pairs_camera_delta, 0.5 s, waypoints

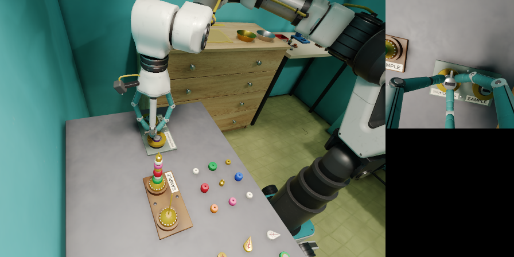R -116 4 580, -16 70 70, -10 -71 69, 20, tips 0 -16 199, 14 8 199, -14 9 199. Base. Camera 493, 15 -70 -70

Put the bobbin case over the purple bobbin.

position x=+10 y=+10 z=+13 rotation rx=-1.1 ry=+5.5 rz=+4.6 grip=-15 thumb thumb_x=+0 thumb_y=+9 thumb_z=-3 index index_x=-12 index_y=-7 index_z=-5 middle middle_x=+12 middle_y=-8 middle_z=-5 | base forward=+0 left=+0 turn_left=+0.0
